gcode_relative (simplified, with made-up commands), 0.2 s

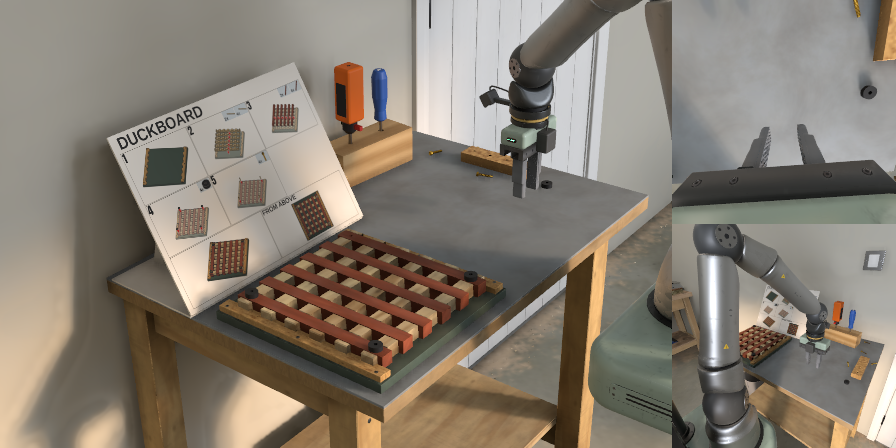R 401 -72 64, 0 1 -100, 0 -100 -1, 35. Base. Camera -463 1446 897, 58 -67 -46, -77 -64 -4

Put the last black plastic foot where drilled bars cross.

G91 G1 X14.2 Y-51.9 Z-3.4
